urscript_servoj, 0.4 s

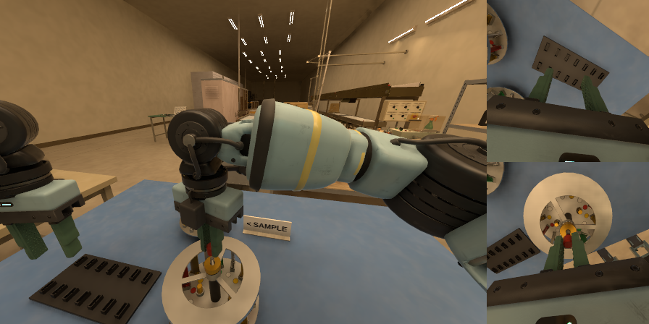R joints 141 5 -86 85 -70 97 -67, 458 45 182, -1 0 -100, -52 -86 0, 15. L joints 144 59 -86 108 -71 108 -127, 452 312 195, -1 0 -100, -1 100 0, 48. Torso joints 343. Base. Camera 228 -4 434, 94 -4 -35, -5 -100 0
servoj([2.4670, 0.0902, -1.4968, 1.4816, -1.2242, 1.6976, -1.1707]) # right
rq_move(221) # right
servoj([2.5091, 1.0374, -1.5078, 1.8911, -1.2364, 1.8874, -2.2174]) # left
rq_move(144) # left
set_torso([0.343])
set_base([0.000, 0.000, 0.0000])

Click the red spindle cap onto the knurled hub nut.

servoj([2.4637, 0.0960, -1.5266, 1.5100, -1.2327, 1.6608, -1.1611]) # right
rq_move(255) # right
